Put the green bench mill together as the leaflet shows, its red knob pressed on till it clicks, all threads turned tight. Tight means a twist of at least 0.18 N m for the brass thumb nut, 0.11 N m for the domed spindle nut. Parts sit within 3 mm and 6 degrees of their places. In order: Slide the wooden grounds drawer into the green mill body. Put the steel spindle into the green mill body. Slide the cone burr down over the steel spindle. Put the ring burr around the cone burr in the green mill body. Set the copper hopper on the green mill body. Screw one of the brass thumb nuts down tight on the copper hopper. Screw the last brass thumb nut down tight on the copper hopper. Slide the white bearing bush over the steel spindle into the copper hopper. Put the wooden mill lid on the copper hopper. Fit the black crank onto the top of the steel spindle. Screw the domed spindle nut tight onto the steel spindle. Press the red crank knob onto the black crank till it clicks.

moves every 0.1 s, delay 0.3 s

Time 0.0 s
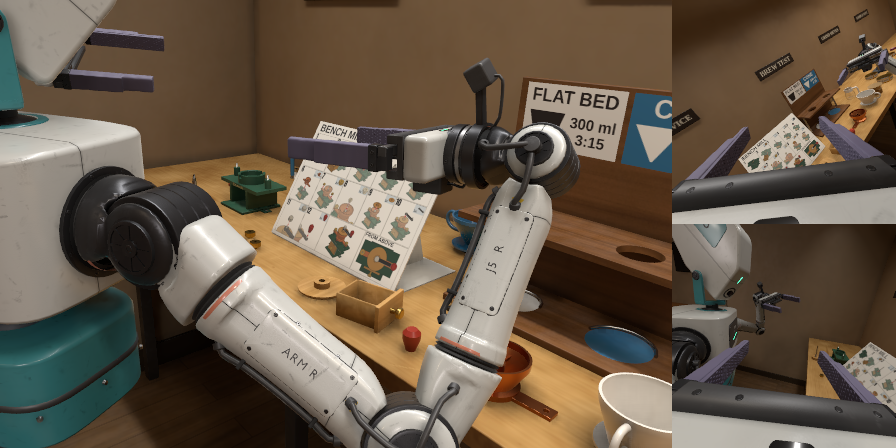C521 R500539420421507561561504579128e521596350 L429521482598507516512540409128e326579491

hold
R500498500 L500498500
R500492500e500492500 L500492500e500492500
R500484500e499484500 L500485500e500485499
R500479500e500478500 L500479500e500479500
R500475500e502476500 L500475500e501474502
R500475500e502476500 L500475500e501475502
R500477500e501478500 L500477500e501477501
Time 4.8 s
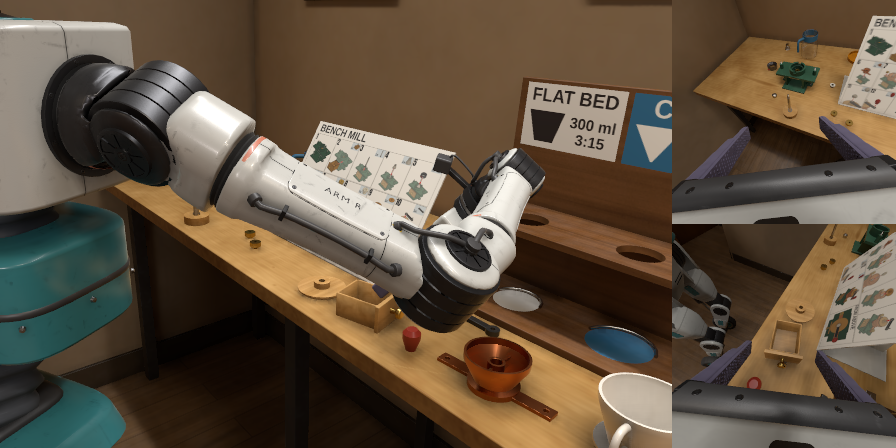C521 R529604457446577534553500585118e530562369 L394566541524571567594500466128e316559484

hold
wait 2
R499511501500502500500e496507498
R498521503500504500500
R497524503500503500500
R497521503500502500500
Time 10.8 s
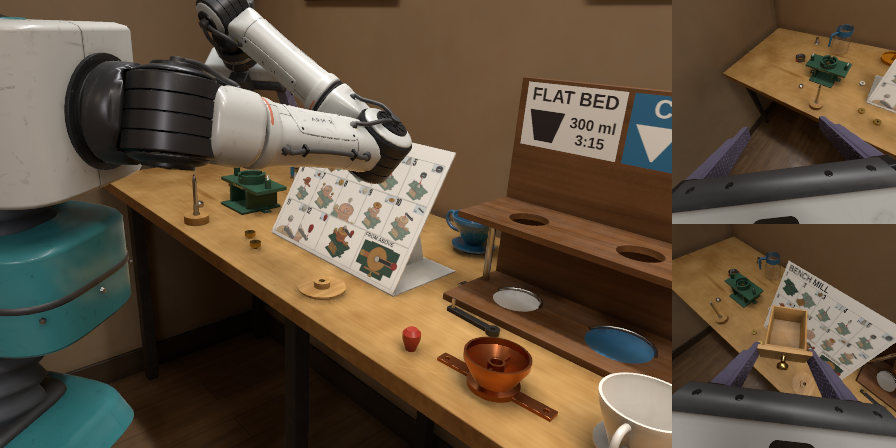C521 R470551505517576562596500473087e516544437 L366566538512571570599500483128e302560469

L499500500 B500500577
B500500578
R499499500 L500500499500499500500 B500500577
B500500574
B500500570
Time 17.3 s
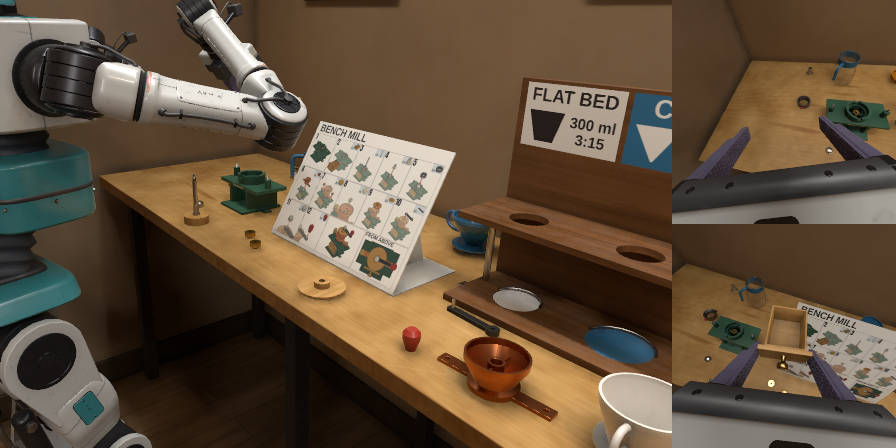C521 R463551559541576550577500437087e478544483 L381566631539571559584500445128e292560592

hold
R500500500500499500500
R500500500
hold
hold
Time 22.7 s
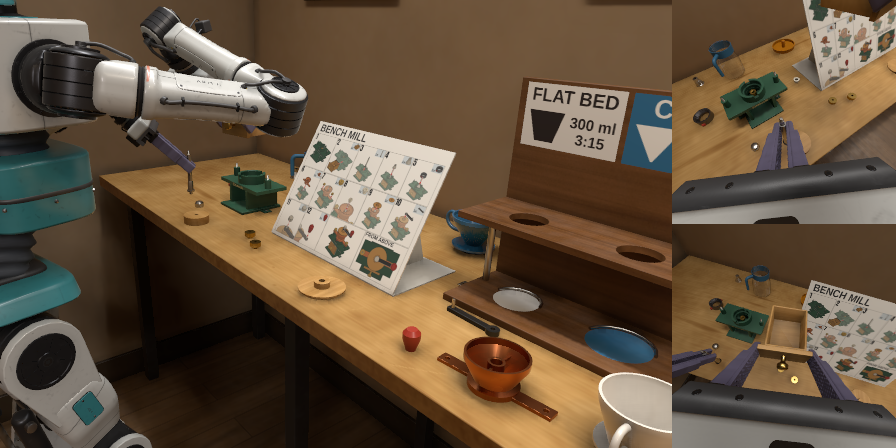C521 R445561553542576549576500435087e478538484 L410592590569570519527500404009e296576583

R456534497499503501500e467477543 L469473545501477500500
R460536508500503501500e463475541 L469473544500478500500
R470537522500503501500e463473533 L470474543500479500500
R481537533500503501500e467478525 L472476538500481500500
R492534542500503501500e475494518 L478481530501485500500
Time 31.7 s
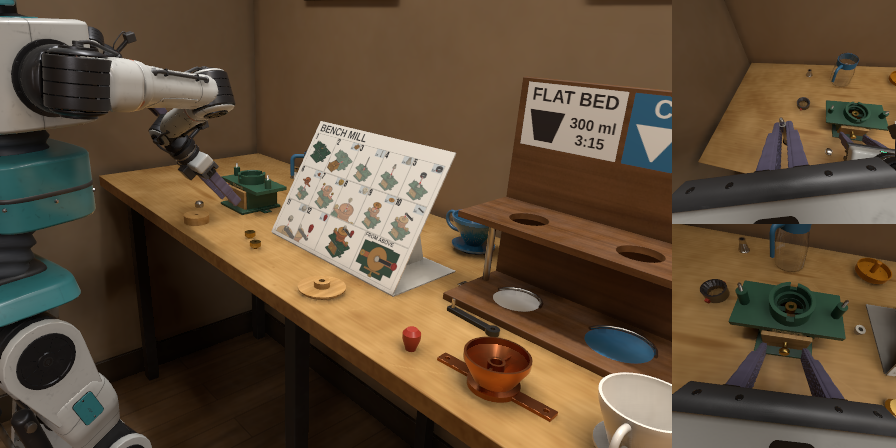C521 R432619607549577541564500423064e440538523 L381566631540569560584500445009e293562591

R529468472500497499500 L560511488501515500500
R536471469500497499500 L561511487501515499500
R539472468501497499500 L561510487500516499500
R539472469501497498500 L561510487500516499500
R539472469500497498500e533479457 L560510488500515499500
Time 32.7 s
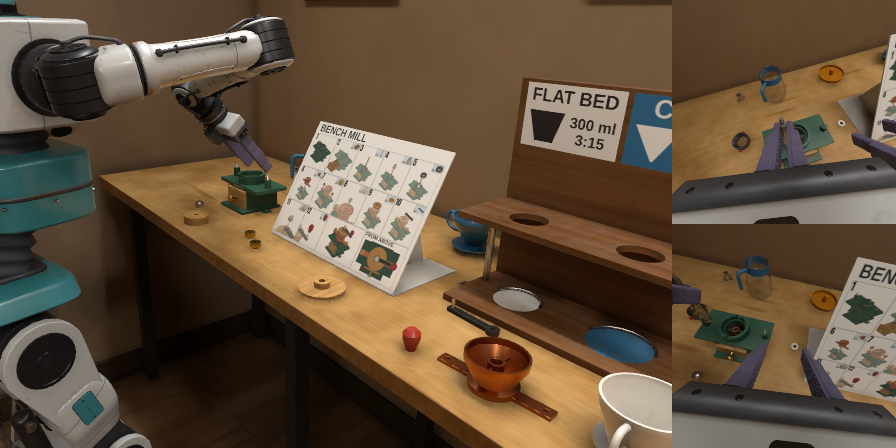C521 R458587579547574548571500430064e473513493 L440577620563570533547500412009e330563590

R537474471501497499500 L500513500
R533476473500497499500 L500504500
R526481479500498499500
R518487486501499499500
R509494493
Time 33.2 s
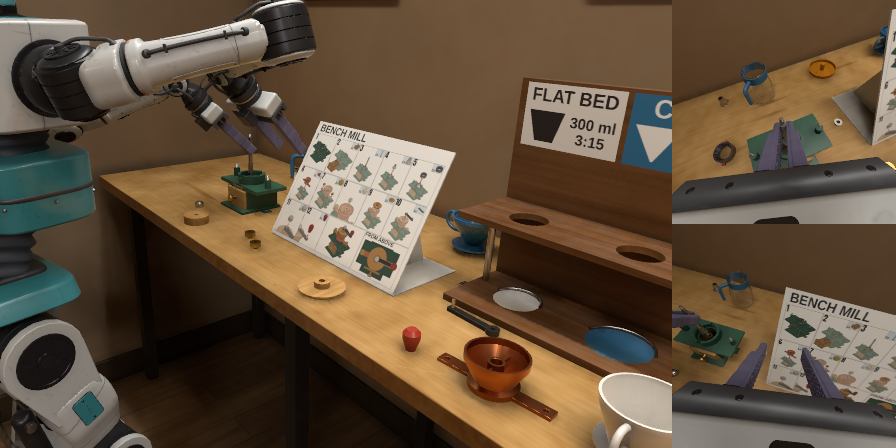C521 R479572562545571553576501435064e482508461 L446588618565570530541500409009e332566587

R503498498
hold
hold
hold
hold
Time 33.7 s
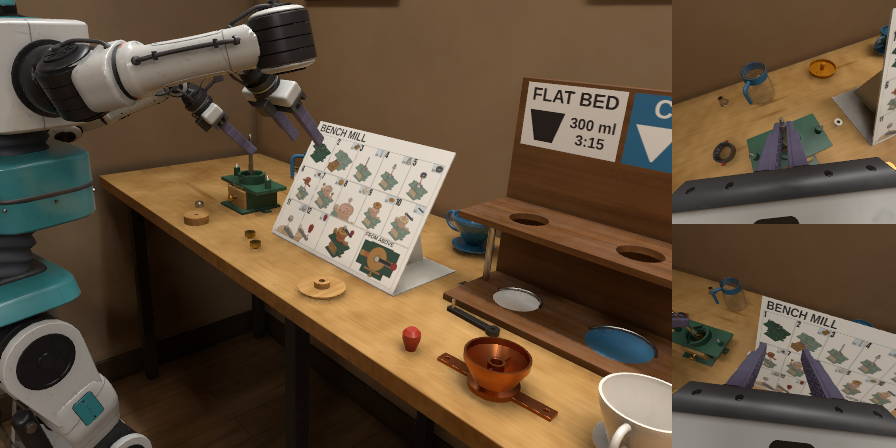C521 R487566555545570555578500437064e483510448 L446588618565570530541500409009e332566587

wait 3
L500501500
L501503500
L501504501
L500505501
L500506500
L500506500
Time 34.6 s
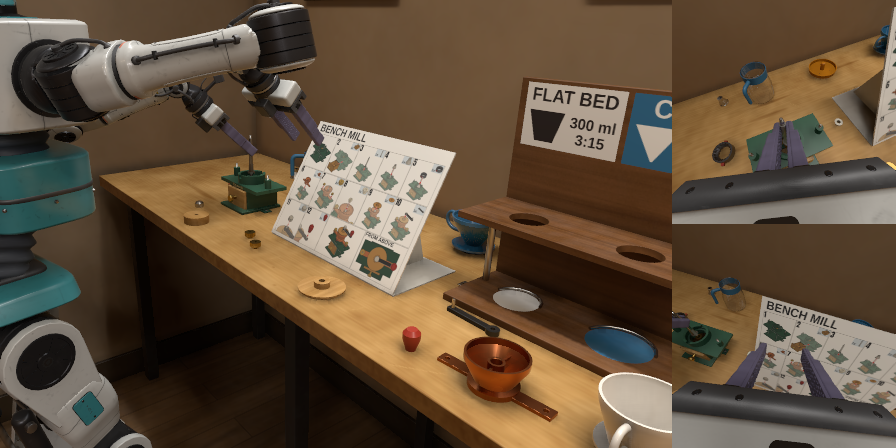C521 R487566555545570555577500437064e483510448 L447589618565570529541500409009e332566587

L500505500
L500505500
L499505500
L499505500
hold
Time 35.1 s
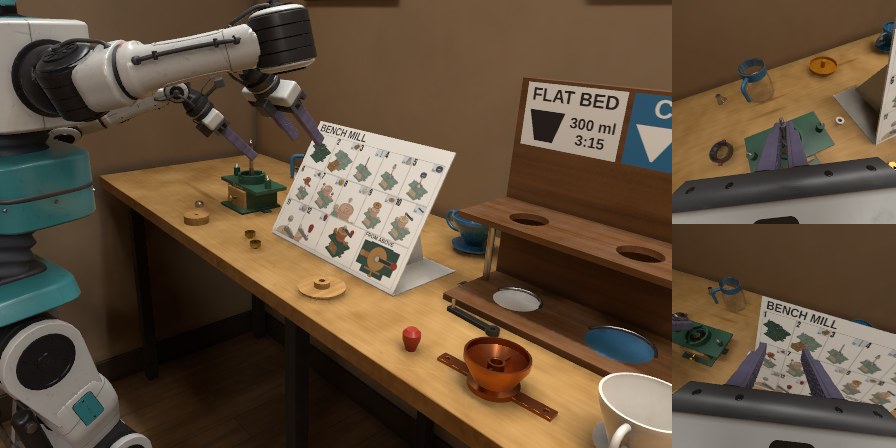C521 R487566555545570555577500437064e483509448 L447592618565570529541500409009e332568587

hold
L500500500
L500500500500499500533
hold
hold
hold
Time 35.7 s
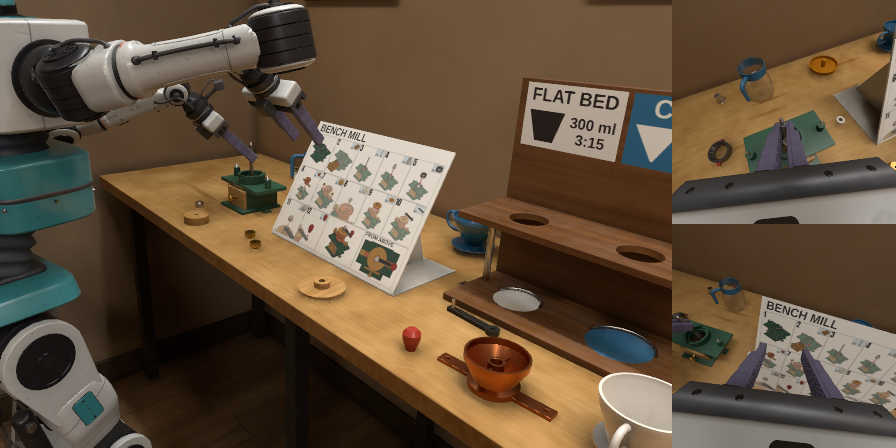C521 R487566555545570555577500437064e483509448 L447593618565570530541500409009e332568586

hold
L500499500
hold
hold
hold
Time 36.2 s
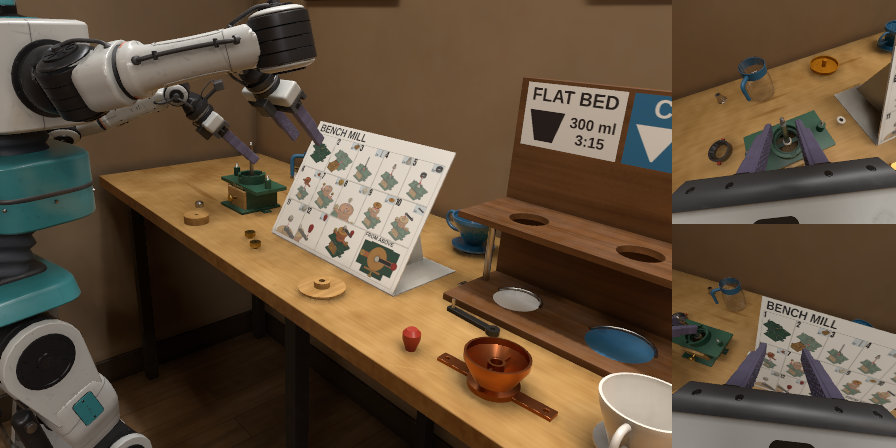C521 R487566555545570555577500437064e483510448 L446593618565569530542500409042e332569586

R500487500 L493488497
R500474500e497488497 L485478496500500500504
R499465499e496485497 L473477502500498500500
R499462500e496486498 L463485510500495501500
R500468501e497490499 L456495520500493501500
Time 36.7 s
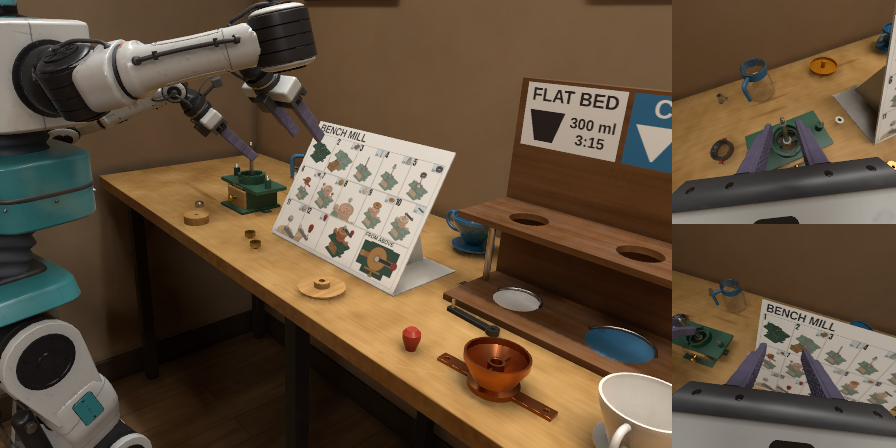C521 R487562555545570555577500437064e483509448 L445589618565569530542500409042e331568587

R500477501e497491500 L453502526500491500500
R501488500 L451505529499490500500
L450505529499491500500
L451505529500491501500
L451506529500490501500
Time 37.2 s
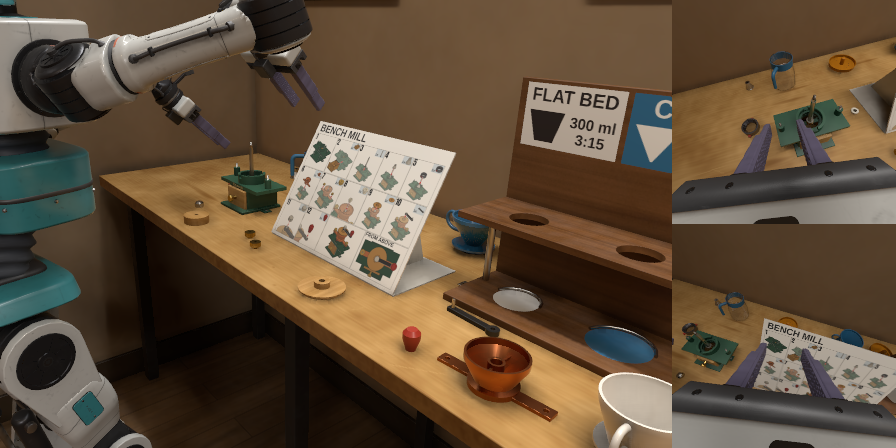C521 R487545555545570555578500437064e481502447 L422585627561569538553500415046e315568590

L451506529500490500500
L451505529500491500500
L450505529500491501500
L450505529500490501500
L450505529500490500500
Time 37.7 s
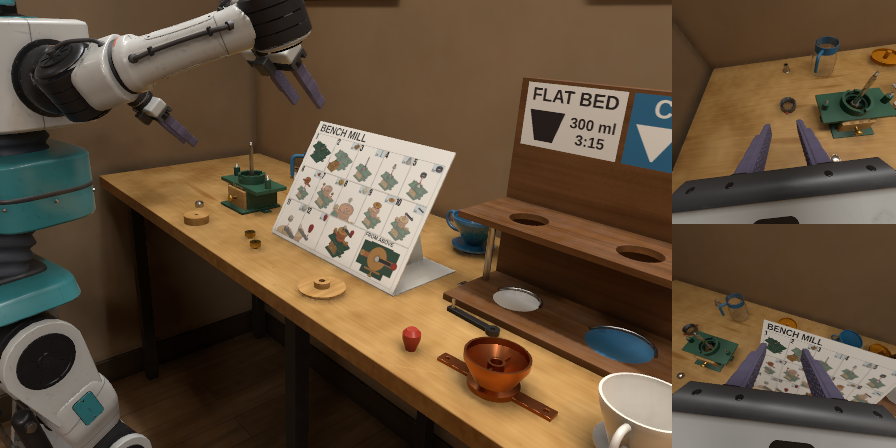C521 R487545555545570555577500437064e480502446 L395588643553570548567500426046e294567589

L450505528500490500500
L450505528500490501500
L451505528500490501500
L451505529500490500500
L450505528500491500500
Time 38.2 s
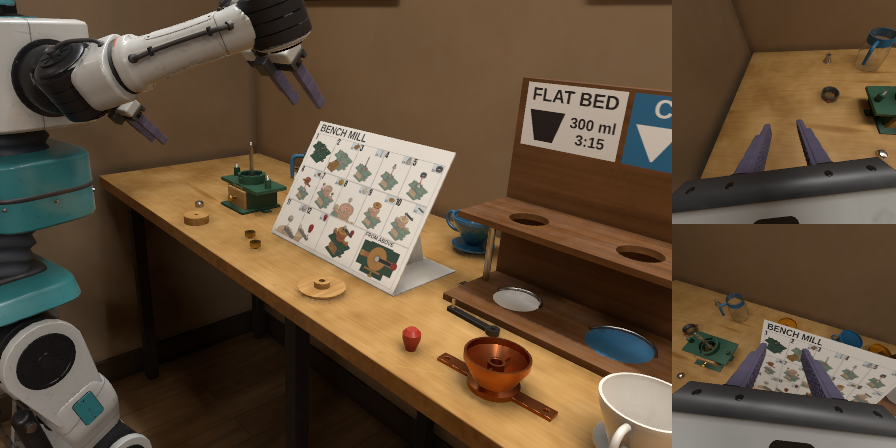C521 R487545555545570555577500437064e480502446 L367590659543570557580500440046e276561585

L452505526500491500500
L457504524500491500500
L467504519500493501500
L477503513500496501500
L488501507500498500500
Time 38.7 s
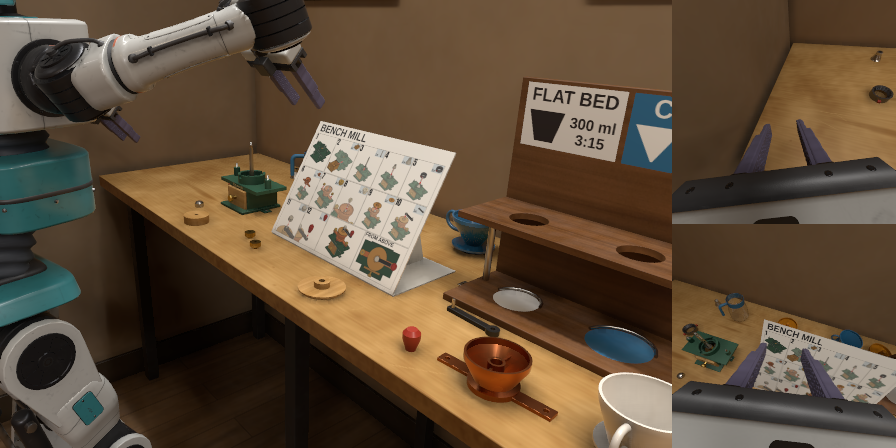C521 R487545555545570555577500437064e480502446 L340593674532570563589500455046e264554581

L496500502500499500500
hold
hold
hold
hold
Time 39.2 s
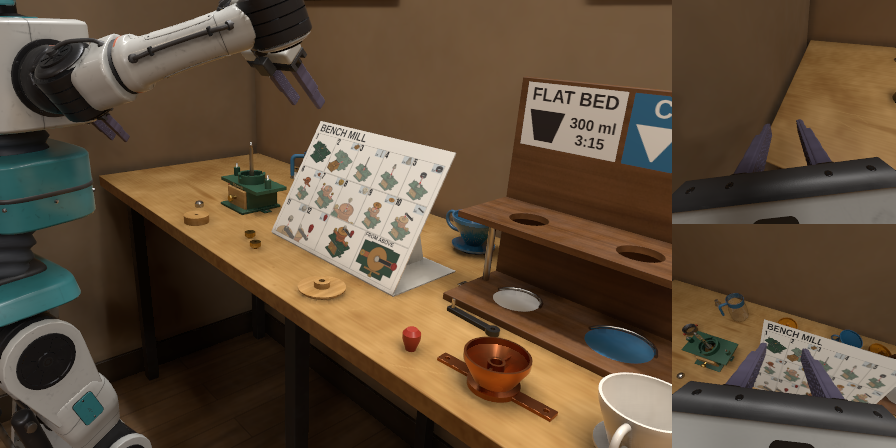C521 R487545555545570555577500437064e480502446 L331594679529571565592500460046e262552580

B502500497
B508500486
B518500472
R502501500 L502501501 B527499458
R502502500 L503501501 B534498446
B539498437
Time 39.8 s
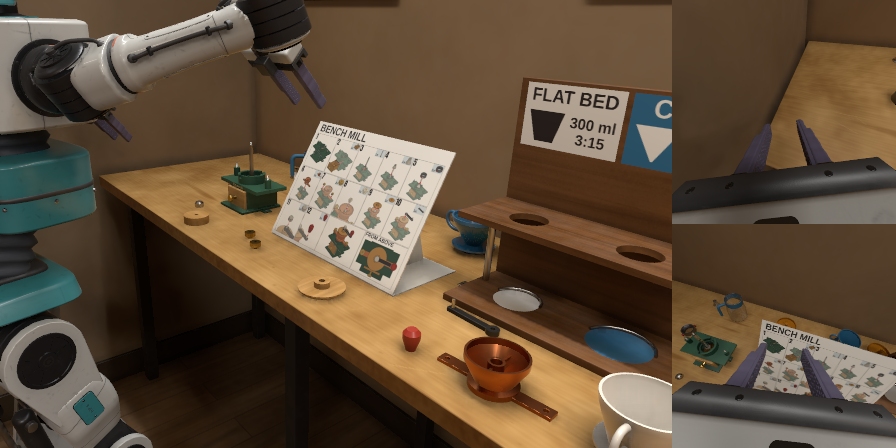C521 R489545553546570554576500435064e481502445 L335594680530570565591500458046e264552582

B543497432
L501500500 B544497430
R501500499 B544497430
B541497433
B537498440
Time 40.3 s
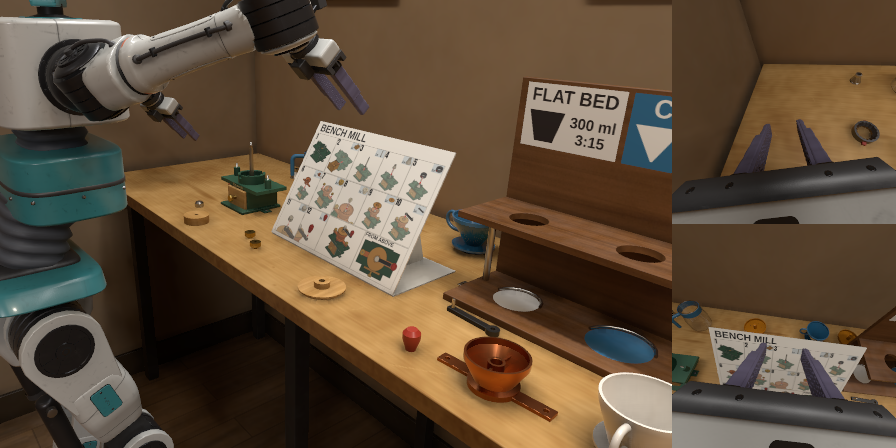C521 R514545537556570543561500421064e484502433 L392594694543571557580500440046e301553613

R499500500 L499500500 B530499451
R499500501 B523499463
L498499500 B514499476
R499499500 L498499500 B506500490
R499499501 L497499501
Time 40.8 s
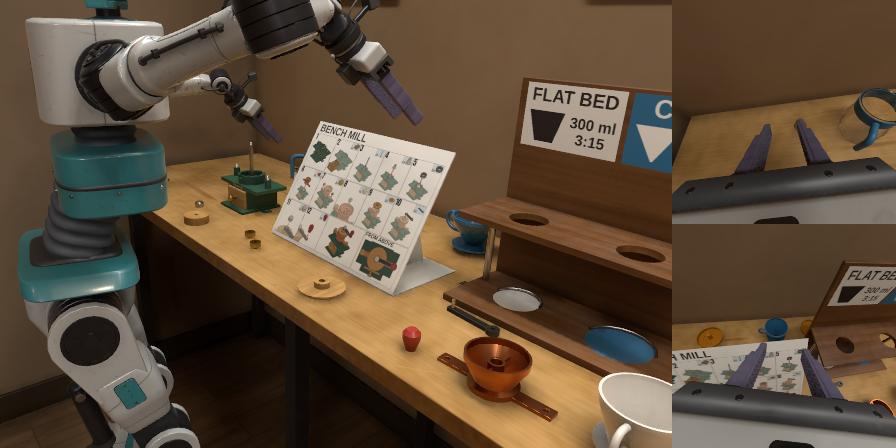C521 R539546512565571529540500409064e483502418 L457594693554571545564500423046e350553637

hold
hold
hold
R500500500
hold
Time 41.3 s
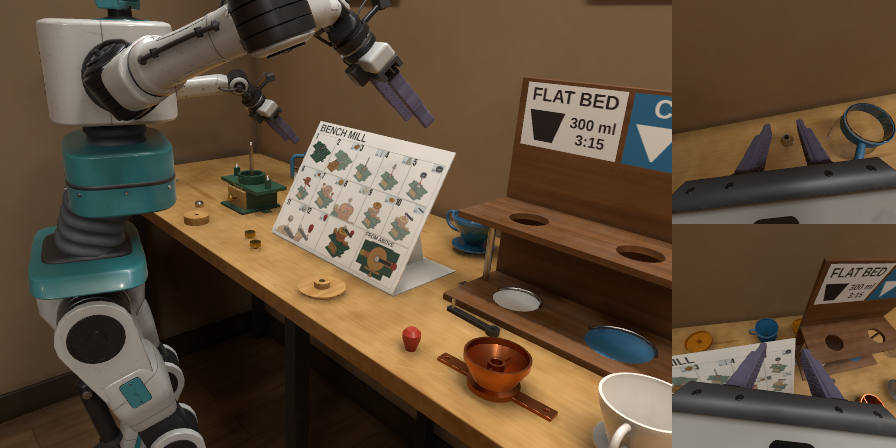C521 R542545507566570526536500407064e483502416 L467594692557571543560500420046e358552640

hold
hold
L497513499
L494526499
L494532500
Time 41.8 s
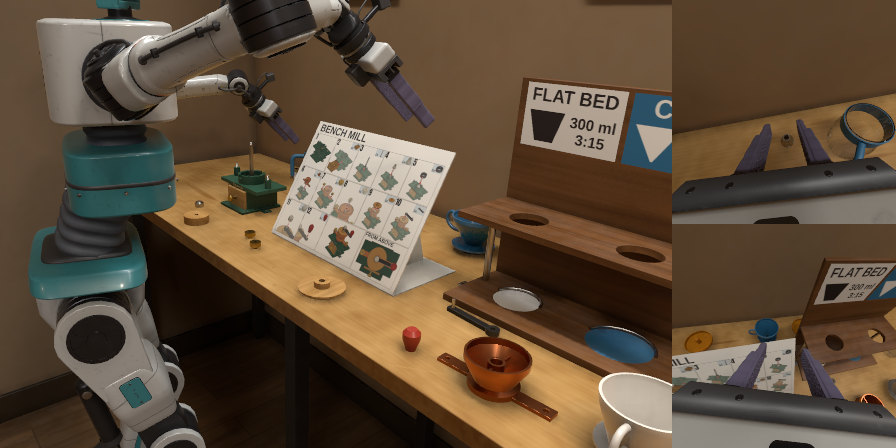C521 R542545507566570526536500407064e483502416 L468594692557571543560500420046e358552640

L497531501500499500500
L502526503
L507518505
L505509504
hold
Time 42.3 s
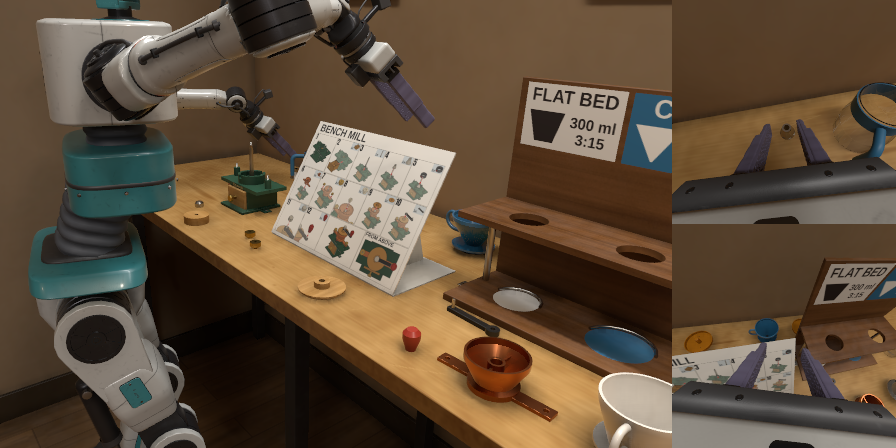C521 R542545507566570526536500407064e483502416 L466608692556571543561500420046e357556638

hold
L500500500
hold
L501501501500505500500
L501502501500513500500
L501502502500519500500
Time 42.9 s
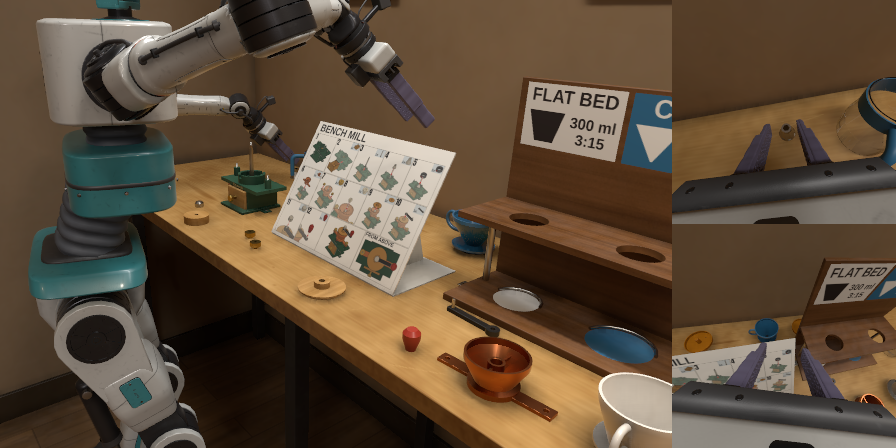C521 R542545507566570526536500407064e483502416 L468612693556571543561500421046e360559637

L501502502500521500500
L502503502500522500500
L502503502500523500500
L503505501500520500500
L506509500500515500500
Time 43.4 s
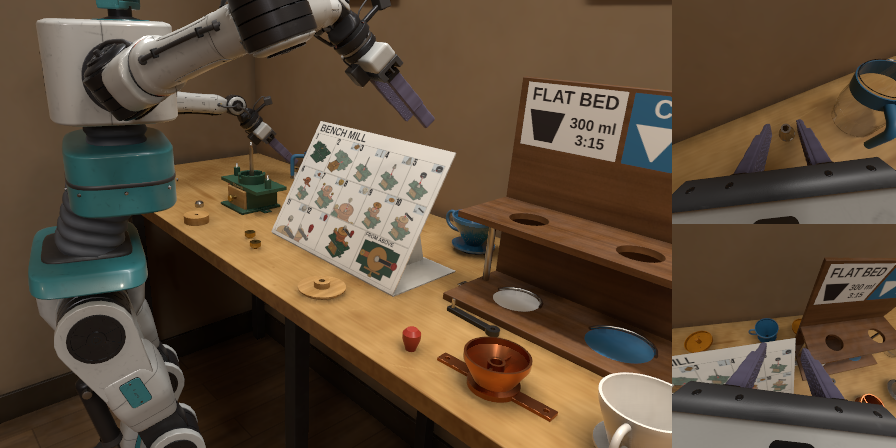C521 R542545507566570526536500407064e483502416 L468613694566571525535500406046e359556638

L509513500501510500500
L509515500
L507512500
hold
hold
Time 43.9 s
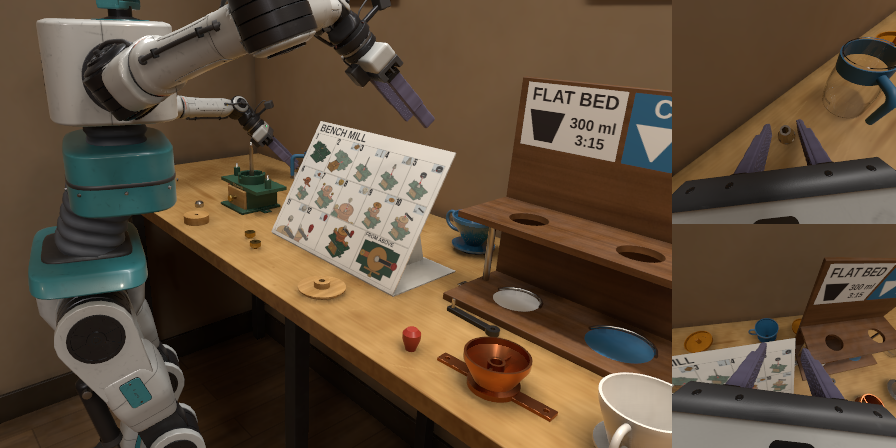C521 R542545507566570526536500407064e483502416 L471618695571571505507500400046e371561638

hold
hold
hold
L499500500
hold
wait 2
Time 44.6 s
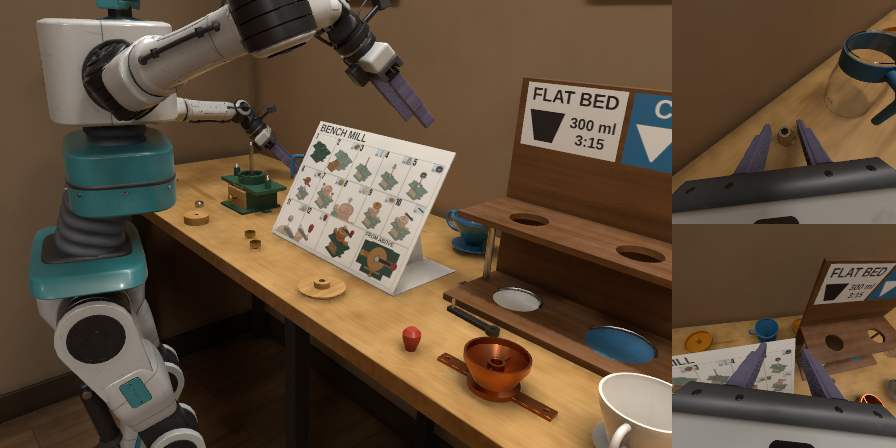C521 R542545507566570526536500407064e483502416 L472620695570571505507500400046e374562637

L500500501500500500460
L500500501500500500460
L500500500500500500460
hold
L500500500500500500460
L500501500500500500478
hold
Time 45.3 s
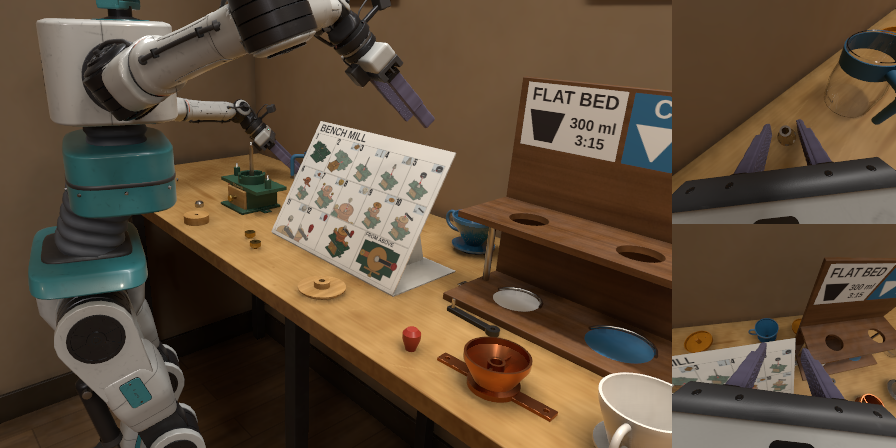C521 R542545507566570526536500407064e483502416 L472620695570571505507500400043e374562637

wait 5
L500489499
L502474498
L512460494500499500500
L523455489500498499500
L531454486500497500500
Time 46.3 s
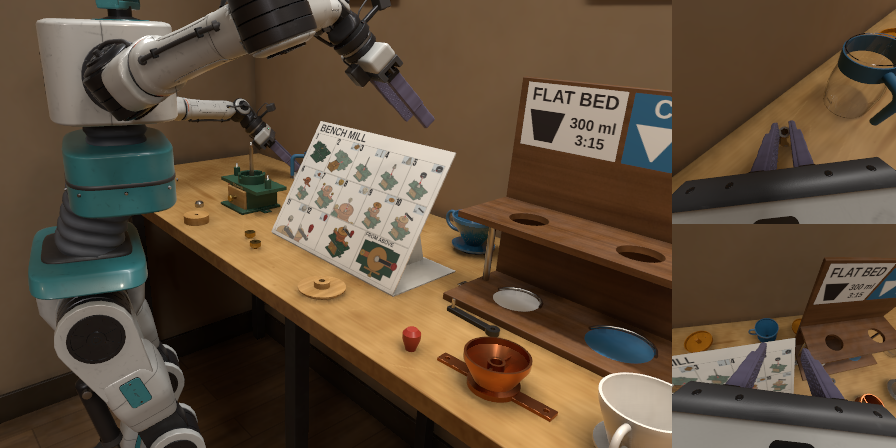C521 R542545507566570526536500407064e483502416 L472618695570571506507500400018e373561637

L534456484500497500500
L535457481500497499500
L534458479500497499500
L532460475500497499500
L531461471500497500500
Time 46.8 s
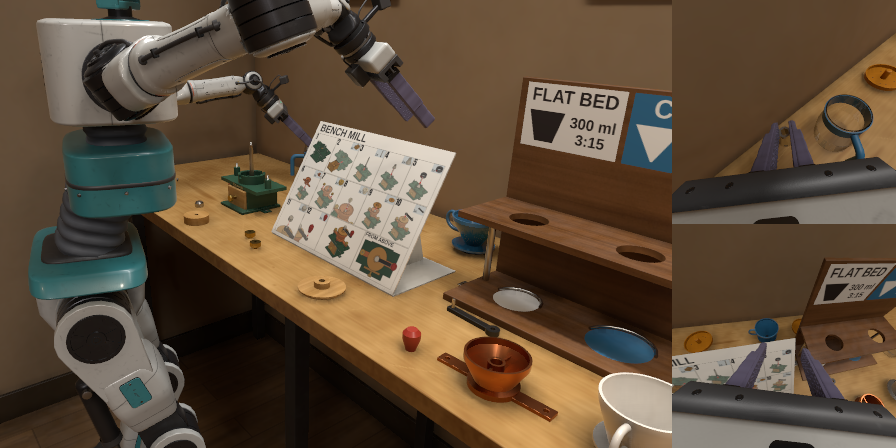C521 R542545507566570526536500407064e483502416 L485594689570571509512501401018e376554640

L529463467499497500500
L527465463500497500500e525495496
L523469459500497499500
L519470456500497499500
L512472452500498500500
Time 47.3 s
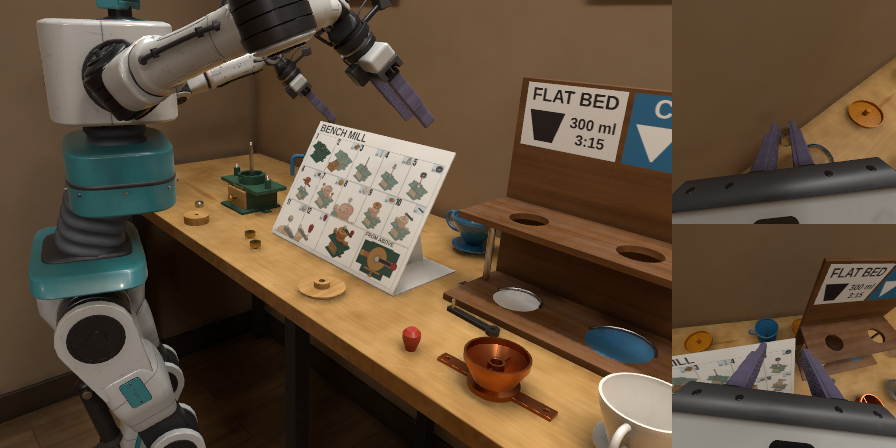C521 R542545507566570526536500407064e483502416 L502572674569571513518500402018e389548641

L507475449500498500500
L502479447499498500500
L496482446499498500500
L490486446
L485491446500499500500
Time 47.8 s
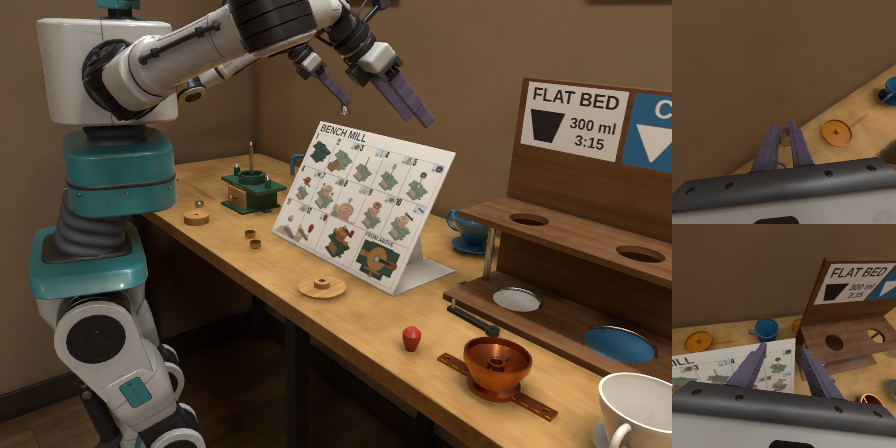C521 R542545507566570526536500407064e483502416 L511556649569570517523501403018e399546638

L481495449
L480498454499499501500
L484499464
L489500474500500501500
L494501487
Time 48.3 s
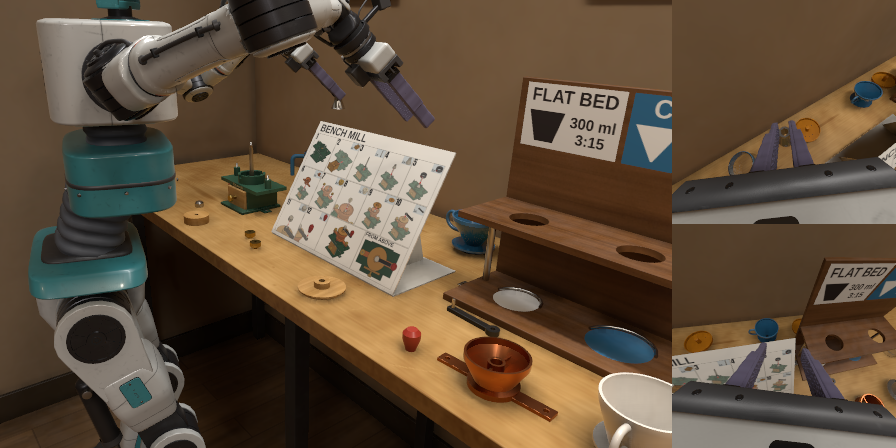C521 R542545507566571526536500407064e483502416 L505549619569570520526501404018e404545636

hold
L500500500
hold
hold
hold
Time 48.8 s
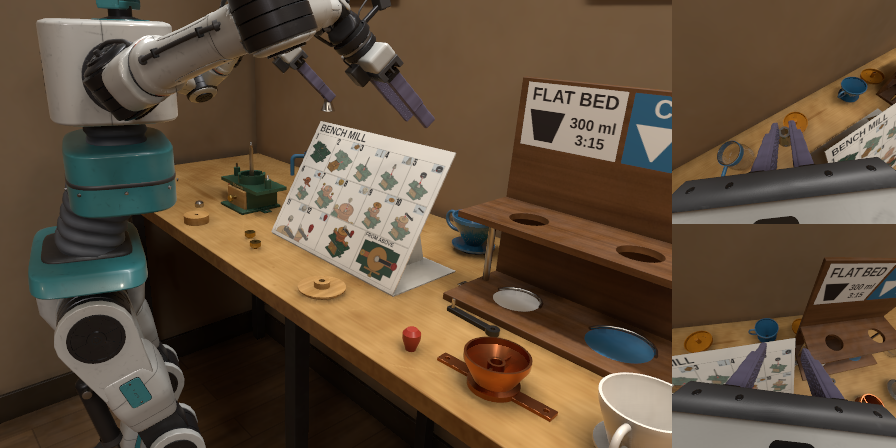C521 R542545507566570526536500407064e483502416 L499549607568570520527501404018e407545635

hold
L501499499
hold
L500500500
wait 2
B496500505
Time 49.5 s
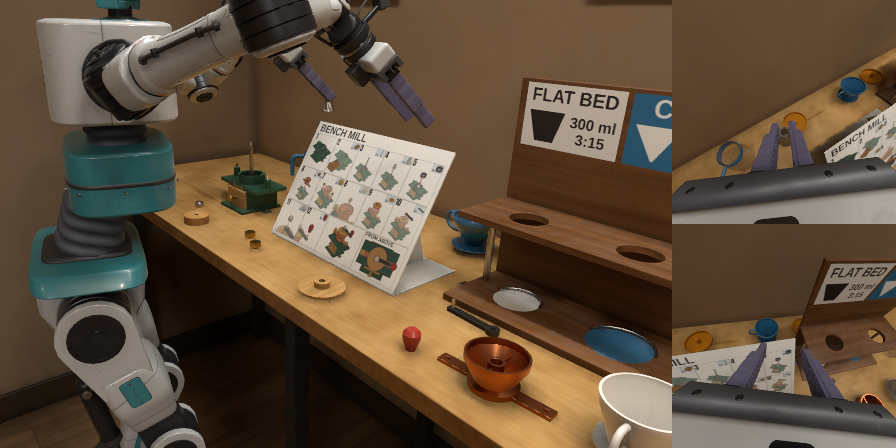C521 R542545507566570526536500407064e483502416 L500549607568570520527501404018e408545634

B487500518
B474499535
R497498501 L497498501 B462498550
B456498558
R499499500 B457498559
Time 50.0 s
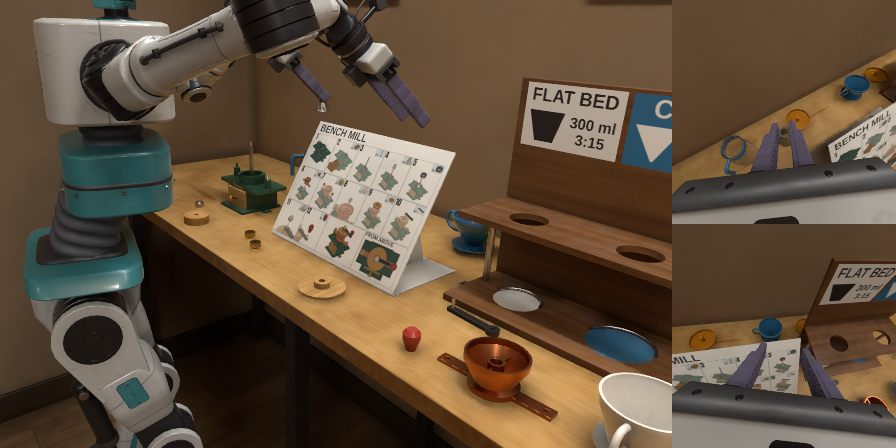C521 R539546511565571528540500408064e483502417 L493550610567571522531501405018e403545634

L500500500500499500500 B463498551
B472499538
L502501499 B485499520
R501501500
R503502499 L504501500
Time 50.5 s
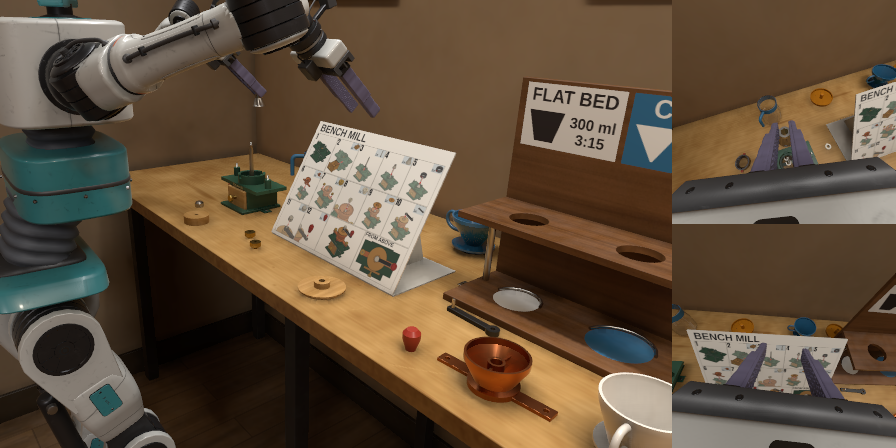C521 R515545532558570541558500418064e481502428 L450549619562570536550500413018e357545624

hold
hold
L498499500500501500500
hold
L500500500500500500500
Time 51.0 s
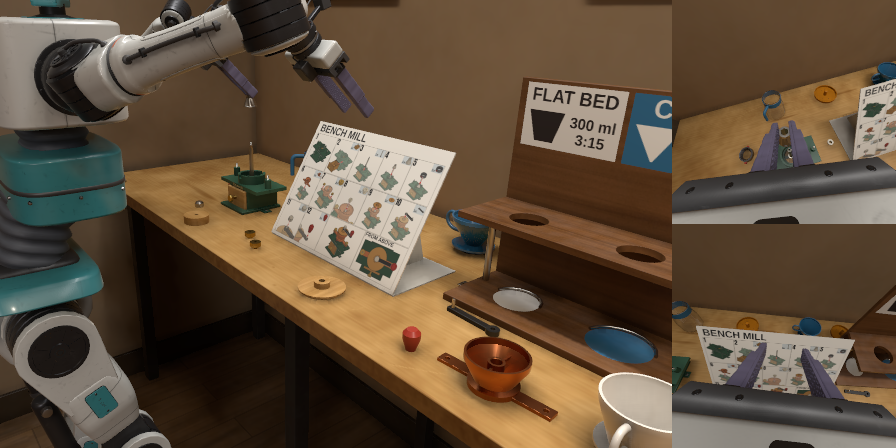C521 R514546533557570542559500419064e480502429 L447549618560571537552501414018e351545621

hold
hold
L500502500
L500514500
L500528500
L501538500
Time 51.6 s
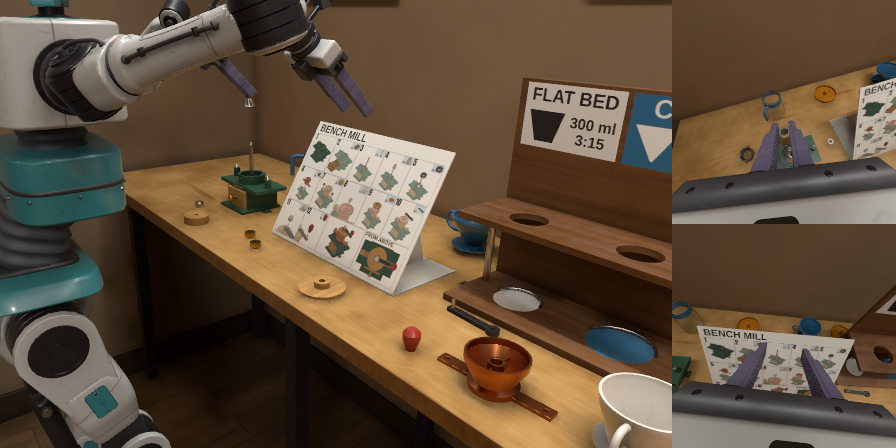C521 R513545533557570542559500419064e480502429 L446549618561571537551501414018e351545621

L501541500
L500534500
L499525500
L499513500
hold
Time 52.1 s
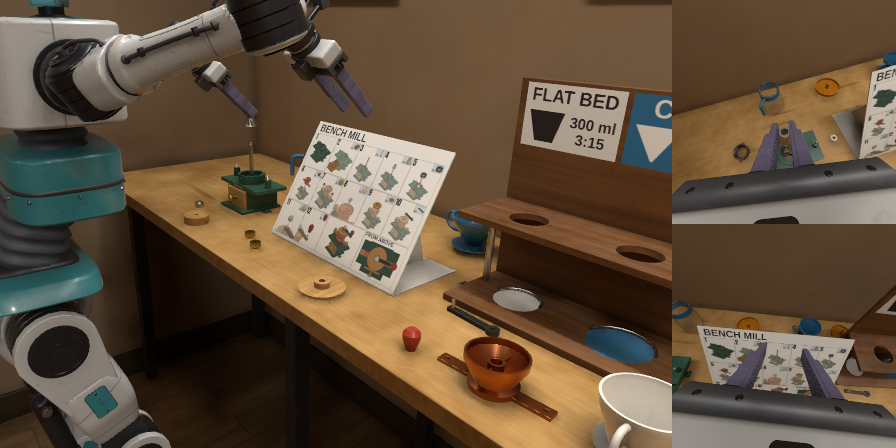C521 R513545533557570542559500419064e480502429 L447565619561570537551501414018e345553619

hold
hold
hold
hold
hold
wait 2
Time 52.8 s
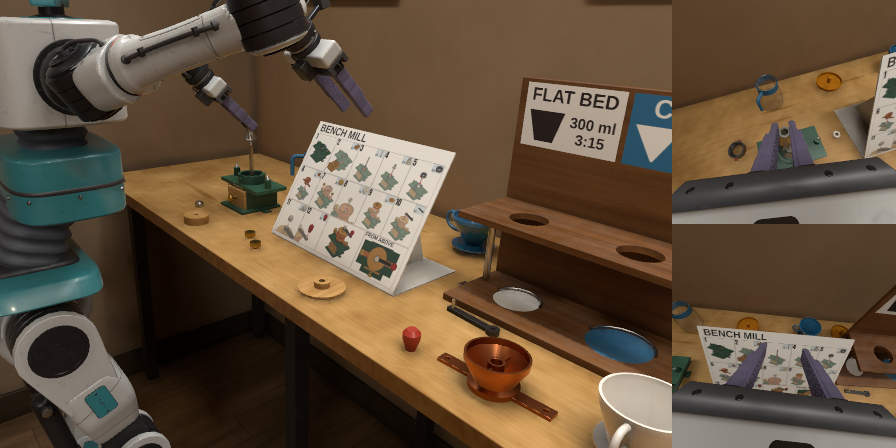C521 R513545533557570542559500419064e480502429 L446571618561571537551501414018e342556619

L501501500
L501503500
L500504500
L500505500
L500505499
L500505499
L500505500
L500506500
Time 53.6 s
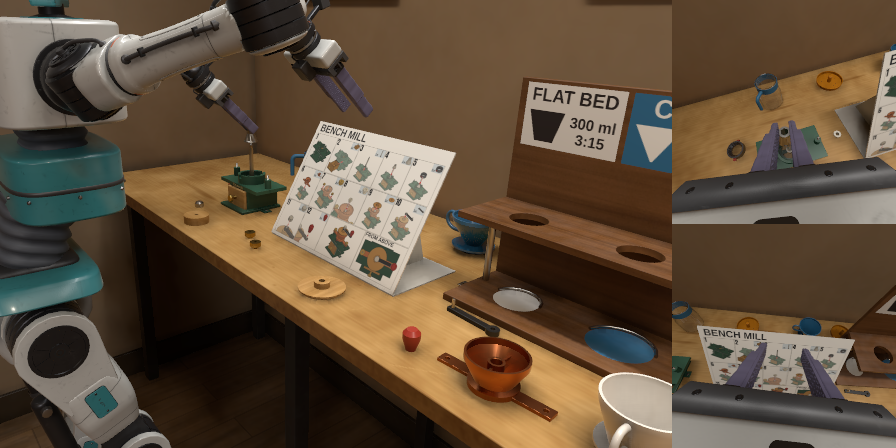C521 R513545533557570542559500419064e480502429 L447573619561571537551501414018e342557618

L500506500
L500505500
L500505500
L500505500
L500505500
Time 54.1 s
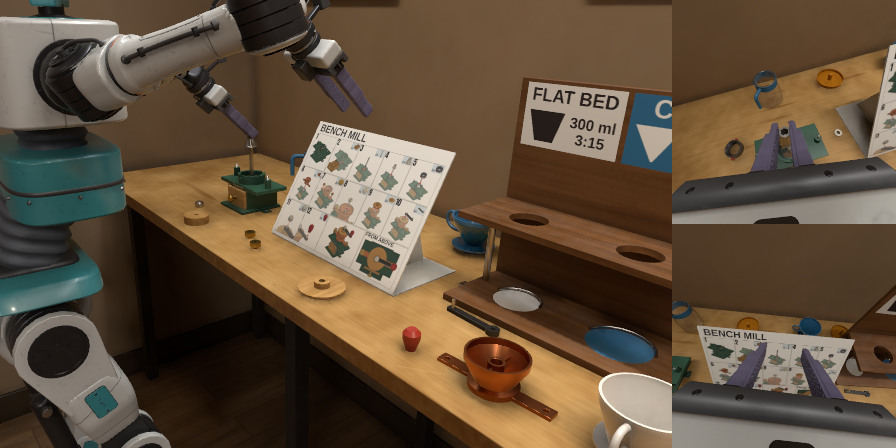C521 R513545533557570542559500419064e480502429 L447577618561571537551501414018e341558618

L499505500
L499506500
L500505500
L501505500
L500506499
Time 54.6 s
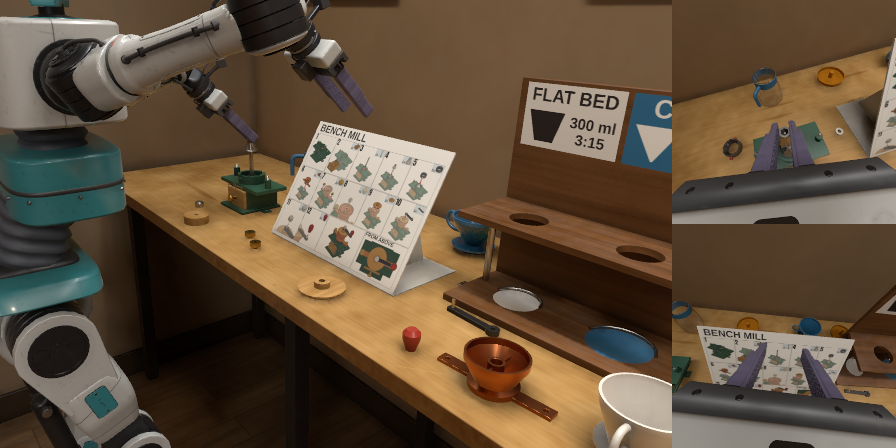C521 R513545533557570542559500419064e480502429 L447580618561571537551501414018e340559617

L500506499
L500505500
L500505500
L500505500
L500505500
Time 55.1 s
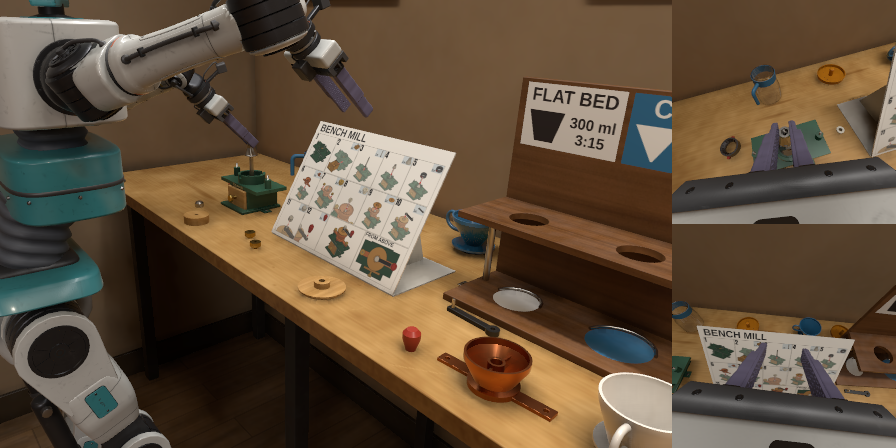C521 R513545533557570542559500419064e480502429 L447583618561571537551501414018e339561617

L500505500
L500505500
L500505500
L499505500
L499505500
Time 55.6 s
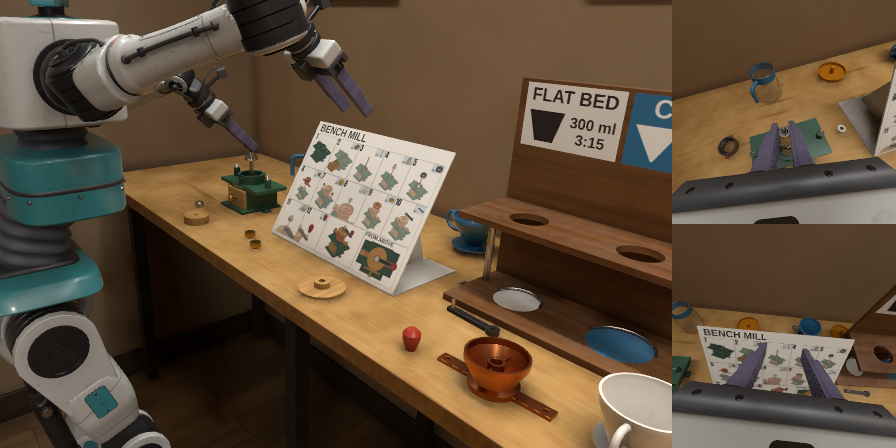C521 R513545533557570542559500419064e480502429 L447586618561571537551501414018e338562616

L500506500
L500506500
L500505500
L500505500
L500506500
